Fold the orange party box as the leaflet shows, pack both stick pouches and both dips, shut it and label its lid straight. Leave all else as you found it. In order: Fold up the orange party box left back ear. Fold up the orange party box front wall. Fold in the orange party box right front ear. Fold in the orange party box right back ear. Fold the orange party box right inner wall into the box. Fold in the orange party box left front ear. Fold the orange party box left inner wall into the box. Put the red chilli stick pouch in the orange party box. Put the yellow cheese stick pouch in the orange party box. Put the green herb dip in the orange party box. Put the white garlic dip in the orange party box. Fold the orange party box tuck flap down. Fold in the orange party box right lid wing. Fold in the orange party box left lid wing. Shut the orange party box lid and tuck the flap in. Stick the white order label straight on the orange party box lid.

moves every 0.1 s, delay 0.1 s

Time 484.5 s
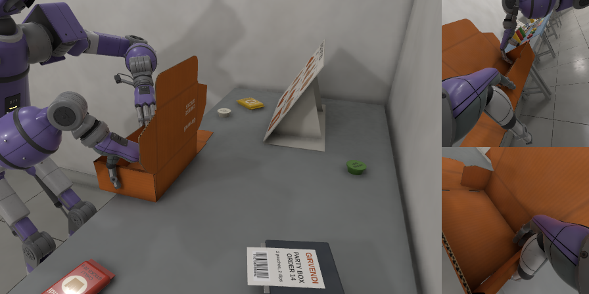C529 R447615413501600499599499515055t509512624i521581626m504581625r491590621e357597397 L440614487506597476473525593096t515508624i522400626m506396625r487397622e411574593

Rt505506501i500497500m500498500r498500500 L525499485i498495498
Ri500494500m500494500r499500500 L521499480500499500500i497491497
Rt505505500r500499500 L516499476i497487496m501503500
Rt504497500i500504500m500503500r500496500 L508498474500498499500i497485496m501502501
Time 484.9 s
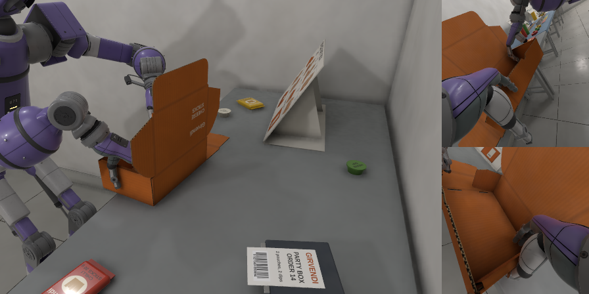C529 R447615412500600499599500512052t511514624i521579626m504581625r487588621e357597397 L450614481506597477472524593088t515508624i523408627m506403626r487397622e417580584

Rt506494500i500507500m500506500r500497500 L501498473500497499500i497482495m502501500
Rt507495500 L496498479i497481494m503501500
Rt508497500 Li498480494m503502500
Rt508500501 L498499495499500500500i498478493m503502500
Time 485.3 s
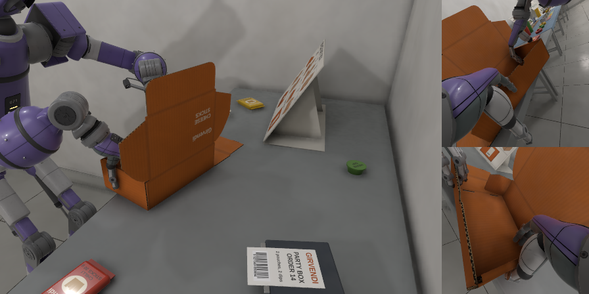C529 R447615412499600499599501511061t511507624i521583626m504583626r487585621e357597397 L452614472507597478469523592091t515509624i520407627m504399625r487397622e421585576

Rt508502501 Li499478493
Rt508504501
R500500500500500500500 L500500500500500500500i500479492m504506501
Rt508506501 Li501479492
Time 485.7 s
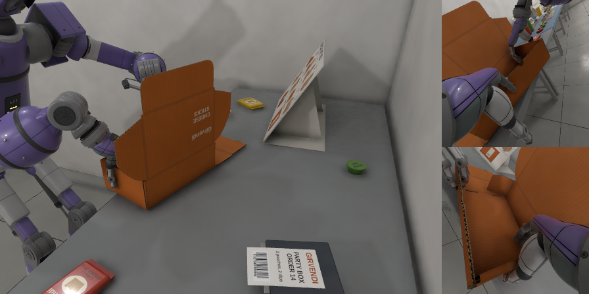C529 R447615412500600500599500511065t513505624i521584626m504584626r487585621e357597397 L451614471507597478467523592094t515509624i519404627m503395625r487397622e421585575

Rt507506500 Lm505508501
Rt506506500 Li500480492m504510502
Rt506506500 Li500479491m504511502
R501501503t505506500 Li500478491m504512502
R500501506499497499500t505506500 Li500478490
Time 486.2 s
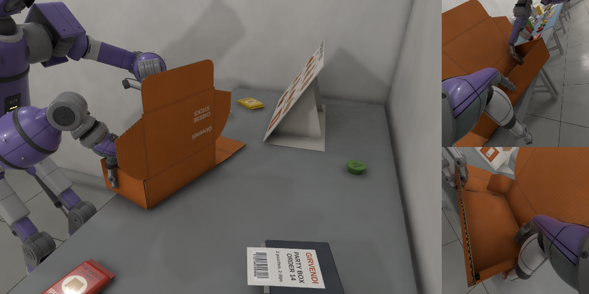C529 R447615411499600500599501511062t516507624i521584626m504584626r487585621e357597397 L452614472507597479467522592096t515509624i521402627m504394625r487397622e421585575

R500501508499495499500 Li500477490m504513502
Rt506507500 Li500476489m504513501
R501501505 Li500475489m504514501
Li500475488m504515501
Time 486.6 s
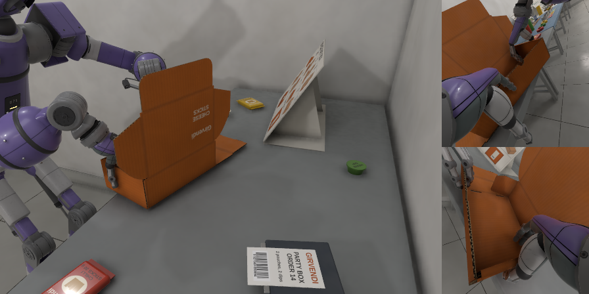C529 R447615412500600499599500516062t514508624i521584626m504584626r487585621e357597397 L452614472507597479467522592095t515508624i521402627m504394625r487397622e421585575

Rt508508501 Li500474488
L496499493i499473487m504516501
L488497482498499499500i499472487
L480496473498497498500i499471486m504516501
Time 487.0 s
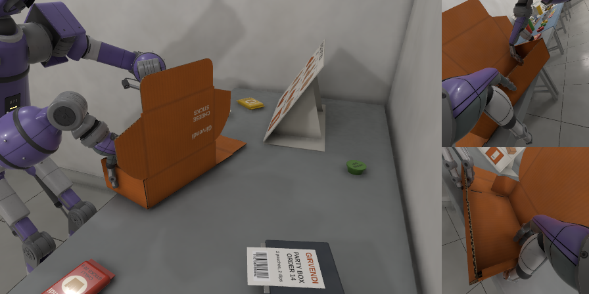C529 R447615412500600499599500516061t513508624i521584626m504584626r487585621e357597397 L450614470508597478465523591094t515508624i521403627m502396625r487397622e421586574

Rt509508500 L477497475498497498500m505515501
Rt510508500 L478498483498498499500i500468485
L477499488i500468484m506515501
Rt511507500 L479499490499500500500i500467484m507515501
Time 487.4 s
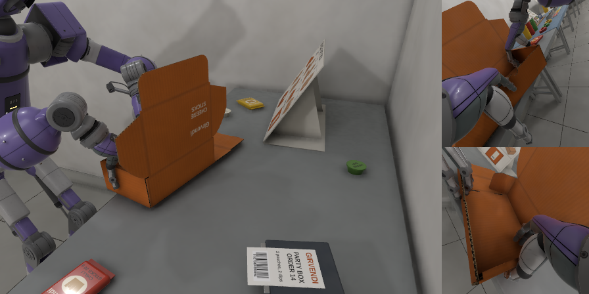C529 R447615412500600499599500516059t512510624i521584626m504584626r487585621e357597397 L442613464510597478461524589093t515508624i521403627m502398625r487397622e421591569

Rt512506500 L486499492
Li499467483
Rt513505500 Lm508513500
Li497466482m508512500
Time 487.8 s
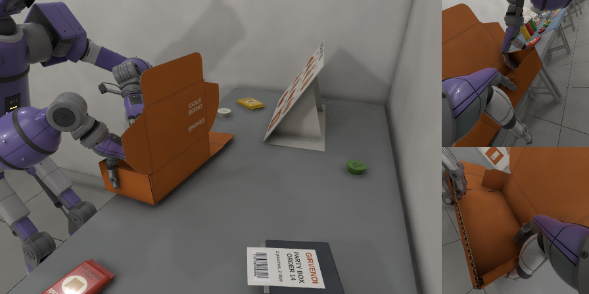C529 R447615412500600499599500516058t512511624i521584626m504584626r487585621e357597397 L439614463510597478460524588092t515508624i522403627m502399626r487397622e421592568

Rt514504500 Li497465482
Lm508512500
Rt515504500 Li496465482m509511500
L498498495
Rt516504500 Li499498499m500489499r500488497
Rt516504500 Li499516502m499485497
Rt515504500 Li500519502m499482495
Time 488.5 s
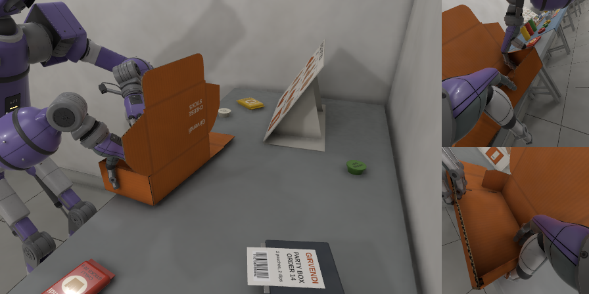C529 R447615413500600500599500516059t518510624i521584626m504584626r487585621e357597397 L439613463510597478460524588096t515508624i522401627m503393625r487391621e421592568

Rt506502500 Li500517501m498485495
Rt500501500 Li500504499m501497500
Rt497499500 Li500498499m502504503
Rt495498500 Li500496499m502508503
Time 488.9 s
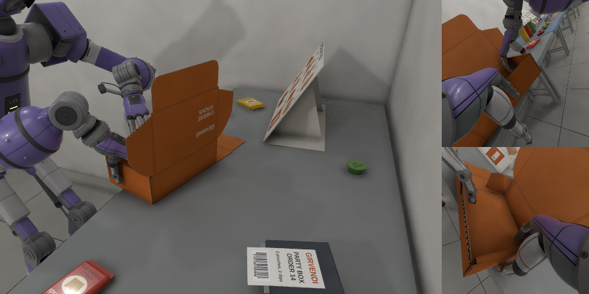C529 R447615414500600499599500516056t528513624i521584626m504584626r488585621e357597397 L439613462510597477461525589092t515508624i521425629m502378621r487385619e421592567

Rt492497500 Li501496499m501505502
Rt491497500 Li501495499
Rt492498500 Li500495499
Li500495499
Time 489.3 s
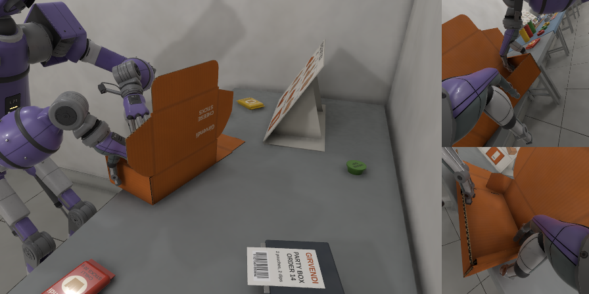C529 R447615414500600499599500516059t519510624i521584626m504584626r488585621e357597397 L439613462510597477461525589088t515508624i522426629m503385624r487385619e421592567

Li500495499
Li500496499
Li500496499
Li500496499
L499500501i501495499
Li501495499
Li501495499
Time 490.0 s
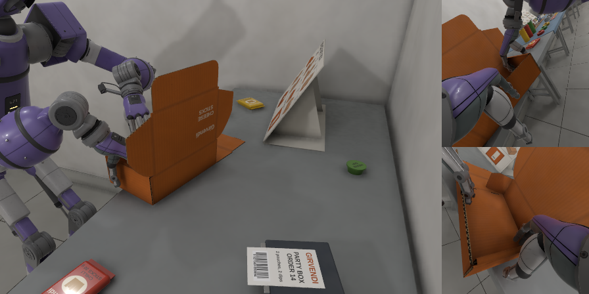C529 R447615414500600499599500516059t515510624i521584626m504584626r488585621e357597397 L439613462510597477461525589088t515508624i521426629m503385624r487385619e421592568

Li500495499m501500500
Li500495499
Li500495499
R500493501500496500500 Li500495499m500501500
R499485502501491500500 Li500495499
R499473502501492500500 Li500495499
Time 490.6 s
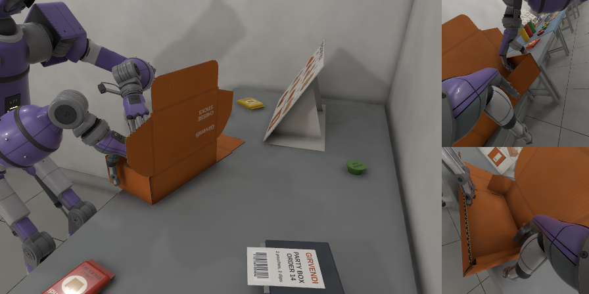C529 R447612414500600499598500521059t515510624i521584626m504584626r487585621e358596397 L439613462510597477461525589088t515508624i521425629m504385624r487385619e421592567

R498463503501497500500 Li501496499
R501464507500505500500 Li501496499
R505472511500513501500 Li501496499
R509484514500517501500 L504500506i500495499
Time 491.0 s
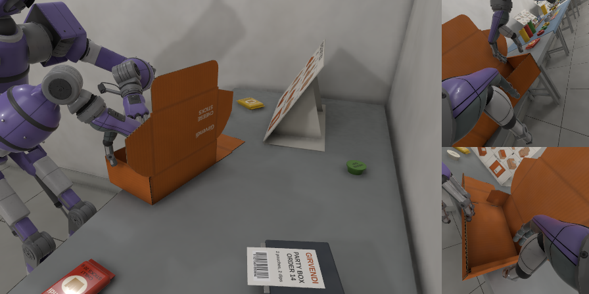C529 R447600416500600500598500519059t515510624i521584626m504584626r487585621e362591396 L439613462510597477461525589088t515508624i522426629m504385624r487385619e421592567

R512495514500518501500 L510500513i500495499m500499500
R513502516500518501500 L514500517i500495499
R513506516500518501500 L515500519i500495499
R510517512500514501500 L515500519i500495499
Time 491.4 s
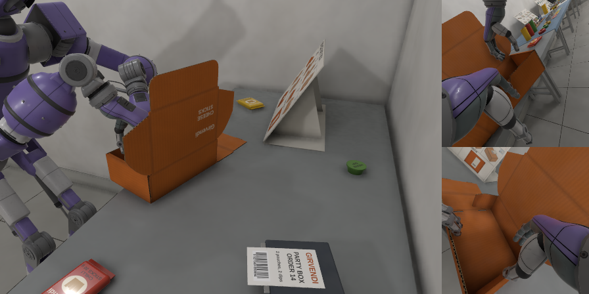C529 R452598422498600500600502492059t515510624i521584626m504584626r487585621e369589401 L443613468510597477461525589088t515508624i521426629m504384624r487385619e420590572

R506530507500508501500 L514500519i500495499m500501500
R503538502500503500500 L514500518i501495499
R501538500 L514500518i501495499
R500533500 L515500518i501495499
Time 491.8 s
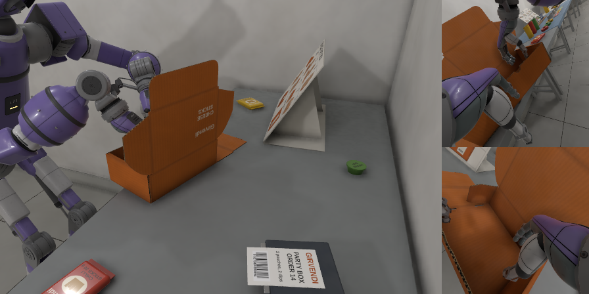C529 R454610425497600501598503482060t515510624i521584626m504584626r487585621e369594405 L449613476510597477461525589088t515508624i521425629m504385624r487385619e418585579

R499526500 L515500519i500496499
R500517500 L510500513i500496499
R500512500 L504500506i500496499
R500507500 Li500495499
